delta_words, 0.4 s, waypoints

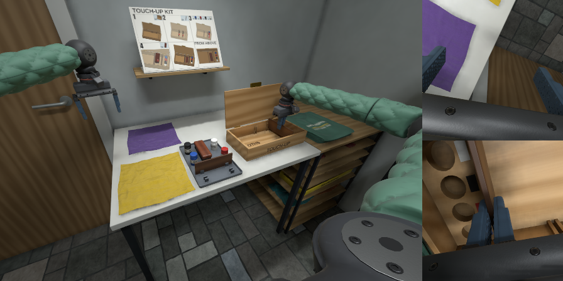R 383 446 836, 0 100 -1, -90 0 -44, 5. L -435 274 634, 0 100 0, -82 0 -57, 110. Base. Head -35 32. Camera 521, 0 54 84, 100 0 0

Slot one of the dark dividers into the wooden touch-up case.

R down 11 away 1 tipaway 0 close 5 L right 0 B500500500 E501500
